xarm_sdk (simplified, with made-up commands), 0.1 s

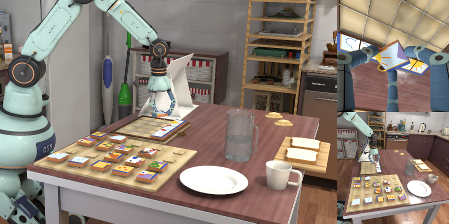R 451 142 87, 3 3 -100, 28 96 3, 51, tips 0 -35 146, 26 15 146, -30 17 147. Base. Camera 852 -1445 527, -22 94 -26, 97 23 4
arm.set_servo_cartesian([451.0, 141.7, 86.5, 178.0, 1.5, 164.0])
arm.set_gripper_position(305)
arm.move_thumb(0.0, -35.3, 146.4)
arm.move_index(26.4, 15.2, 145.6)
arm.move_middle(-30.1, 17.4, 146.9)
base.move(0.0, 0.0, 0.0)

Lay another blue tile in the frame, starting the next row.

arm.set_servo_cartesian([457.2, 197.3, 79.4, 176.1, 3.8, 180.4])
arm.set_gripper_position(216)
arm.move_thumb(0.0, -29.5, 145.1)
arm.move_index(23.4, 13.1, 144.5)
arm.move_middle(-23.7, 11.0, 145.1)
